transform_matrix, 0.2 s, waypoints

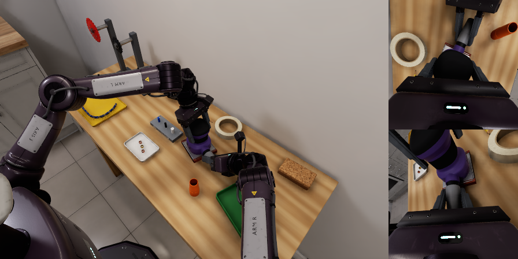R 584 -47 38, -3 81 -59, 87 -27 -41, 33. L 610 27 99, 1 -34 -94, -100 -4 0, 79. Camera 247 -336 706, 45 48 -75, 71 -71 -3
right matrix: 0.494 0.869 -0.027 0.584 0.519 -0.271 0.810 -0.047 0.697 -0.415 -0.585 0.038; gripper: 0.033
left matrix: 0.041 -0.999 0.014 0.610 -0.939 -0.044 -0.342 0.027 0.343 0.001 -0.939 0.099; gripper: 0.079

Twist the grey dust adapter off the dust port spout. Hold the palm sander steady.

right matrix: 0.541 0.838 -0.066 0.584 0.505 -0.262 0.822 -0.047 0.672 -0.478 -0.565 0.038; gripper: 0.000
left matrix: 0.041 -0.999 0.021 0.611 -0.939 -0.045 -0.340 0.027 0.341 -0.006 -0.940 0.096; gripper: 0.069
